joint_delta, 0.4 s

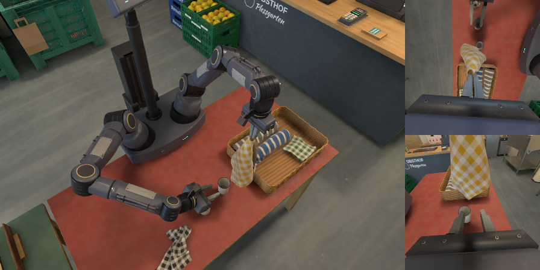R joints 37 62 60 84 -12 52 -81, 543 -47 200, 0 87 -50, 100 0 0, 36. L joints -19 39 7 38 -24 110 -71, 543 134 442, 0 0 -100, -100 -1 0, 2. Torso joints 535. Base. Camera 894 -352 1216, -48 35 -80, 60 80 -1

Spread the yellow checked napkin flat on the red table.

L500500500500500500500501 B500500500
